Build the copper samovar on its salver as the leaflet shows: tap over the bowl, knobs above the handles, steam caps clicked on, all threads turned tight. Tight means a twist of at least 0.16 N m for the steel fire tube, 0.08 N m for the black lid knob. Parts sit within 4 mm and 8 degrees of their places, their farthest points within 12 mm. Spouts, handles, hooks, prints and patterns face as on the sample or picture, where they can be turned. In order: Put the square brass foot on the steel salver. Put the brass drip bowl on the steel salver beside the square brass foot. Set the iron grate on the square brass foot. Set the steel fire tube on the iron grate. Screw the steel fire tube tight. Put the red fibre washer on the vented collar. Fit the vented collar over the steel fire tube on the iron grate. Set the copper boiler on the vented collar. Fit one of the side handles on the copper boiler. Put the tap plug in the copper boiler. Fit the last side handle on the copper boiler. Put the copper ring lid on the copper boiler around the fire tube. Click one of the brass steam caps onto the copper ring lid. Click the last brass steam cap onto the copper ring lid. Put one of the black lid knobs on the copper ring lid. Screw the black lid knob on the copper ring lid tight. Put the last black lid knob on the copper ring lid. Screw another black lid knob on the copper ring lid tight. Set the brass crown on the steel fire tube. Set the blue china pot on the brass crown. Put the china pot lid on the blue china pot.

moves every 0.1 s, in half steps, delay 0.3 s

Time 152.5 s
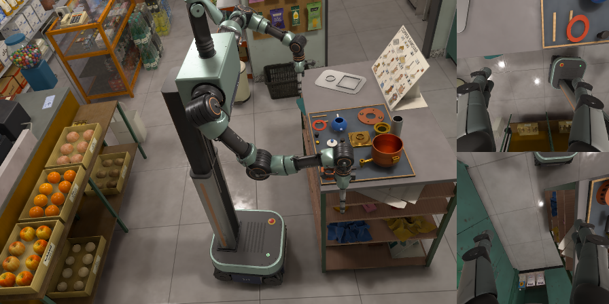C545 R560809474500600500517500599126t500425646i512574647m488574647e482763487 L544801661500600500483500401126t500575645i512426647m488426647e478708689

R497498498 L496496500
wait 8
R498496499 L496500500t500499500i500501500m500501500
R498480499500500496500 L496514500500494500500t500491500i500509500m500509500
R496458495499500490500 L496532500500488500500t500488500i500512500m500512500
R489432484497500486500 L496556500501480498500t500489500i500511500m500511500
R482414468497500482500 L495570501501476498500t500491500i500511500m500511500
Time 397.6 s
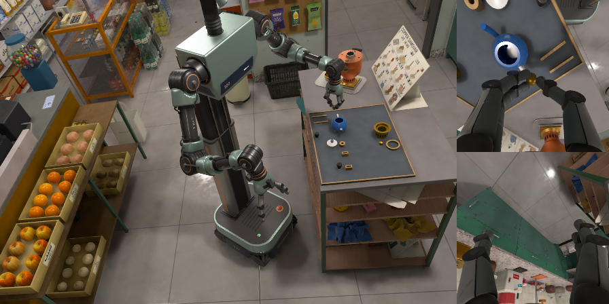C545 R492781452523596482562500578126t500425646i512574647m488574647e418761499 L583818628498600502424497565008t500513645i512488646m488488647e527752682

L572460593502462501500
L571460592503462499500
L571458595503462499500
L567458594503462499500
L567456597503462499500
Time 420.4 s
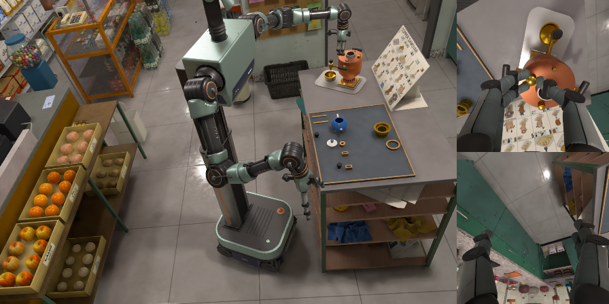C545 R529781451527596488542500591126t500425646i512574647m488574647e445761480 L608793706501600500542499591008t500513645i512487646m488488646e529723695

L503504514
L498500503
hold
hold
L497496501500498500500
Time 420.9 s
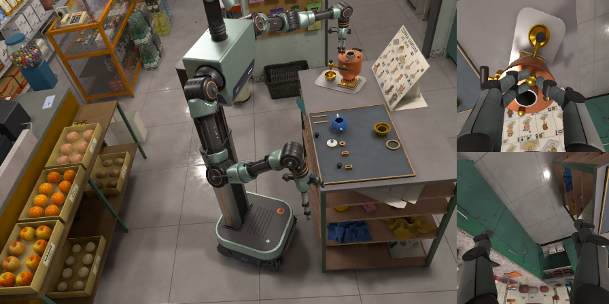C545 R530781452527596488542500591126t500425646i512574647m488574647e445761480 L611796716500600500538500592008t500513645i512487646m488488646e536726688

hold
hold
hold
hold
hold
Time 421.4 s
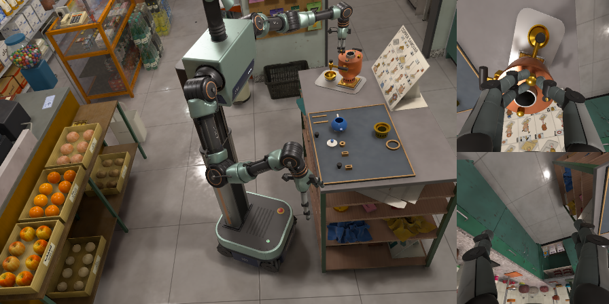C545 R529781452527596488542500591126t500425646i512574647m488574647e445761480 L611796716500600500537500593008t500513645i512487646m488488646e537726688

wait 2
L497504498
L497510498
L497512498
L497510501
L496508500
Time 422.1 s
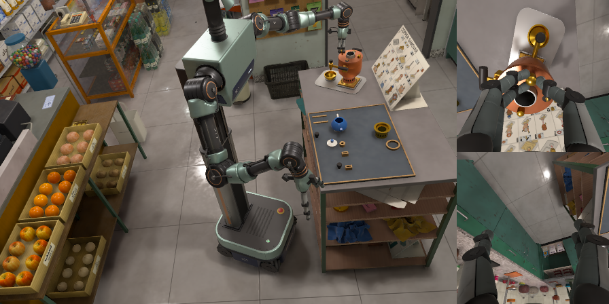C545 R529781452527596488542500591126t500425646i512574647m488574647e445761480 L611796716500600500537500593008t500513645i512487646m488488646e537726687

hold
hold
Lt500494498i500505499m500504499
L496496500t500498499i500502499m500501499
Lt500501500i500499500m500499500
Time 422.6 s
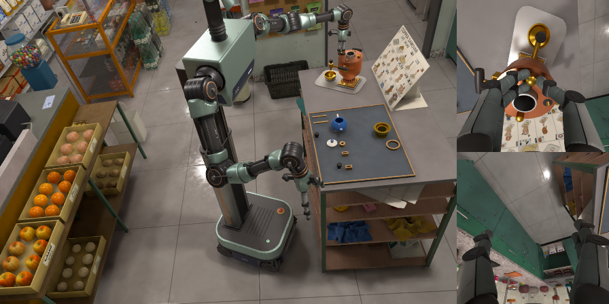C545 R529781452527596488542500591126t500425646i512574647m488574647e445761480 L611799716500600500537500593008t500513645i512487646m488488646e538727686

L496494500t500502500i500498500m500498500
L497486498t500503500i500497500m500497500
L497478498t500504500i500496500m500496500
L496476500m500496500
L496480500t500503500i500497500
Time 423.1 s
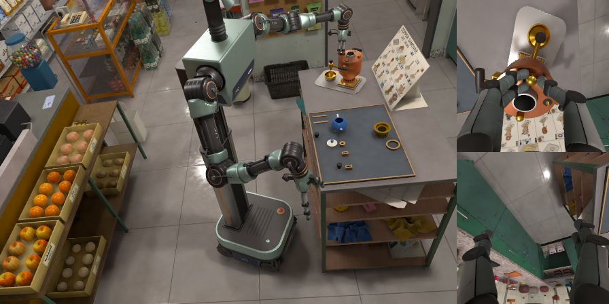C545 R529781452527596488542500591126t500425646i512574647m488574647e445761480 L611799716500600500537500593012t500515645i512485647m488486646e537727686

L497486498
L497492498m500499500
Lt500501500
hold
hold
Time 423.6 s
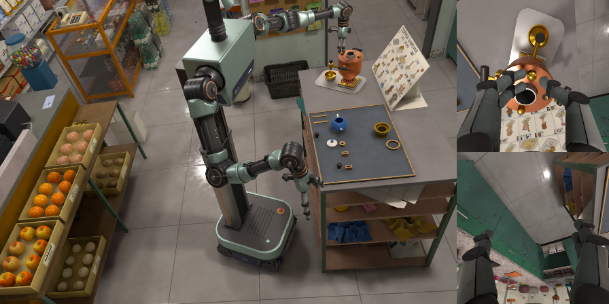C545 R529781452527596488542500591126t500425646i512574647m488574647e445761480 L611794716500600500537500593020t500519645i512481647m488482646e536725688

L496496495t500495500i500505500m500504500
L495496492
Lt500495500i500505500
L497498498t500495500i500505500m500504500
L497500498t500495500i500505500m500504500
L497502498t500495500i500505500m500504500
L497504498t500495500i500506500m500504500
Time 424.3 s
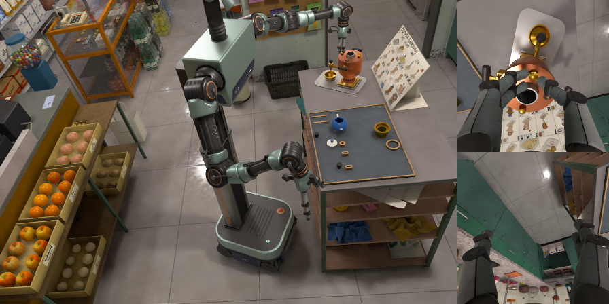C545 R529781452527596488542500591126t500425646i512574647m488574647e445761480 L610794715500600500537500593013t500515645i512485647m488485646e536725689

L498504499t500495500i500506500m500504500
L498506499t500495500i500505500m500504500
L498510499t500497500m500504500
L498516499t500499500m500504500
L499522497t500495498i500506498m500502499
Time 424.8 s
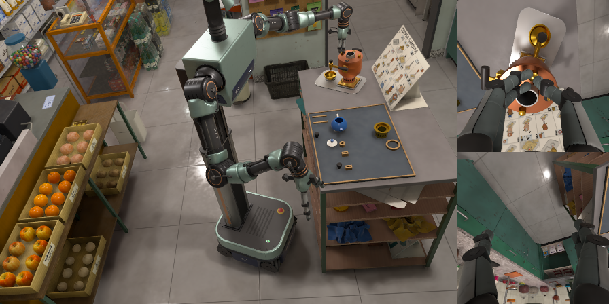C545 R529781452527596488542500591126t500425646i512574647m488574647e445761480 L611796715500600500537500593000t500508645i512493647m488490646e536726688

L501528498t500494497m500502498
R502498504 L503532499m500501499
L504532498
Li500506498
hold
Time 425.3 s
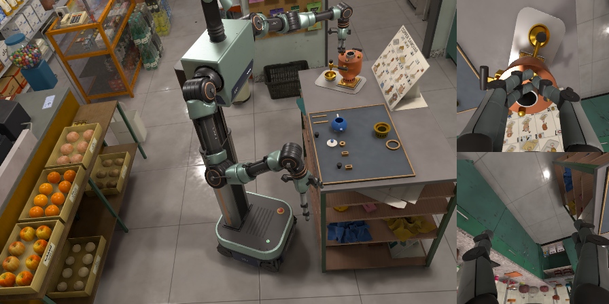C545 R529781451527596488542500591126t500425646i512574647m488574647e446760480 L611796715501600501537499593000t500507646i512493647m488495645e538726686

hold
L499518497
L497506498
L496494500
L494484499
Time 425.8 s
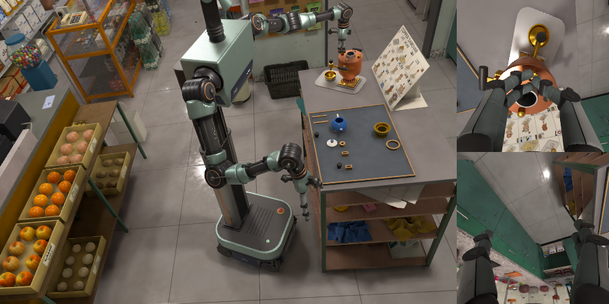C545 R528781451527596488542499591126t500425646i512574647m488574647e446761480 L611796715500600501537499593000t500507645i512493646m488495645e539726685

L492482498
Lt500496498i500504498m500501499
Lt500495498i500505498m500502499
Lt500494498m500503499
Lt500494497i500506498m500503499
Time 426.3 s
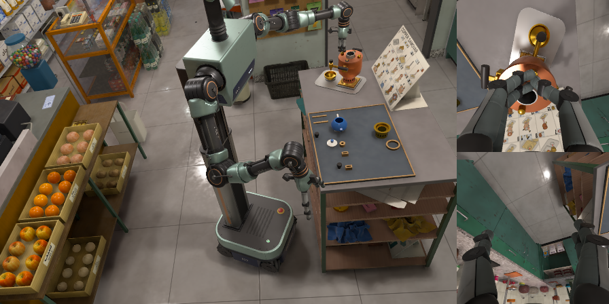C545 R530781452527596488542500591126t500425646i512574647m488574647e445761480 L611794715500600500538500593000t500504644i512496646m488495645e535725689

Lt500493496i500506497m500504498
L498500499t500492496i500507497m500505498
L497498501t500498499i500503499m500501500
L496498500t500499500i500502499m500499500
Lm500499500
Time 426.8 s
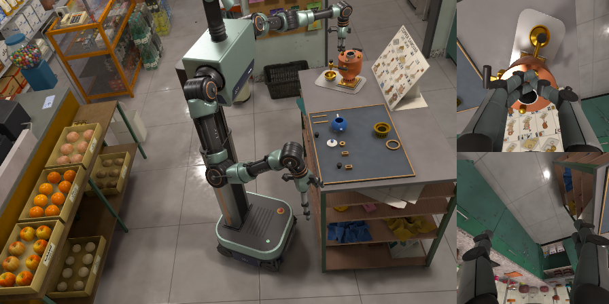C545 R529781452527596488542500591126t500425646i512574647m488574647e445761480 L610794715500600500537500593000t500503644i512496646m488495645e535725689

Li500502499
Lt500499499
L496488495500498500500t500501500i500500499m500499501
L495472490500496500500t500510501i500491501m500491501
L486468473502488501500t500520501i500482501m500485501
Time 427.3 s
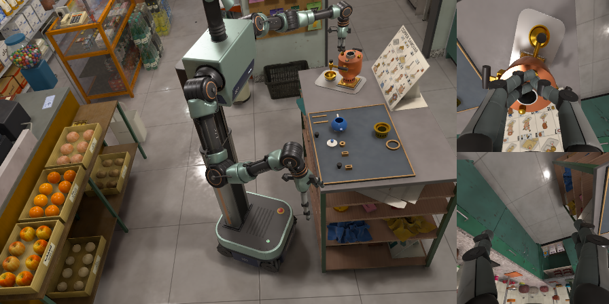C545 R529781452527596488542500591126t500425646i512574647m488574647e445761480 L610794715500600500537500593000t500504645i512496646m488494645e535725689

L474480447502478501500t500521501i500480501m500482501
L460502420501472503500t500515500i500484500
L452522398499468502500m500492500
L448536389499466502500
L447542391499466502500
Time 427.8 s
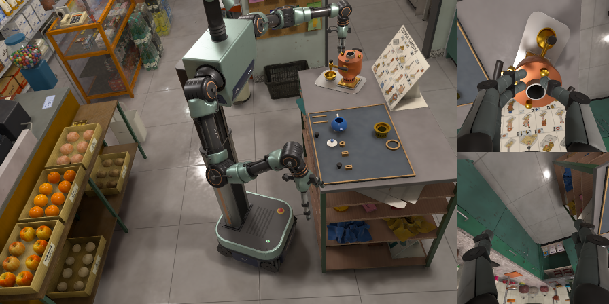C545 R529781452527596488542500591126t500425646i512574647m488574647e445761480 L607790707499600501527499596027t500523646i512479647m488479647e530722694

L444544391499468502500
L442542395498468499500
L441542394498468499500
L439542395498468499500
L441540396500468500500
